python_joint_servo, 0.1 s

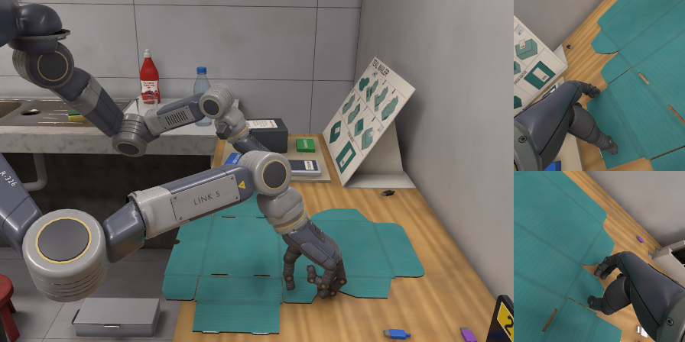R joints 25 66 -69 63 43 -72 35, 643 -159 818, -15 0 -99, 99 -3 -15, 41, tips 15 18 124, 24 74 125, 6 75 125, -10 40 66, -22 39 60. L joints 43 45 -58 92 29 -85 22, 547 218 821, -11 0 -99, -99 2 11, 96, tips 15 12 123, 24 -106 124, 6 -106 125, -10 -40 67, -21 -39 59. Torso joints 509. Base. Camera 550 -839 1335, 0 92 -40, 100 0 1
right.servo_j([0.442, 1.149, -1.211, 1.106, 0.752, -1.262, 0.613])
right.gripper.move(0.041)
right.move_thumb(0.015, 0.018, 0.124)
right.move_index(0.024, 0.074, 0.125)
right.move_middle(0.006, 0.075, 0.125)
right.move_ring(-0.010, 0.040, 0.066)
right.move_little(-0.022, 0.039, 0.060)
left.servo_j([0.748, 0.779, -1.017, 1.607, 0.504, -1.482, 0.379])
left.gripper.move(0.096)
left.move_thumb(0.015, 0.012, 0.123)
left.move_index(0.024, -0.106, 0.124)
left.move_middle(0.006, -0.106, 0.125)
left.move_ring(-0.010, -0.040, 0.067)
left.move_little(-0.021, -0.039, 0.059)
torso.move(0.509)
base.move(0.000, 0.000, 0.000)

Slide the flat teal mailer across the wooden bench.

right.servo_j([0.438, 1.145, -1.211, 1.095, 0.768, -1.250, 0.585])
right.gripper.move(0.043)
right.move_index(0.025, 0.079, 0.126)
right.move_middle(0.006, 0.076, 0.125)
right.move_little(-0.021, 0.040, 0.059)
left.servo_j([0.773, 0.771, -1.042, 1.631, 0.499, -1.499, 0.405])
left.move_middle(0.006, -0.102, 0.126)
left.move_ring(-0.010, -0.040, 0.066)
left.move_little(-0.021, -0.038, 0.060)
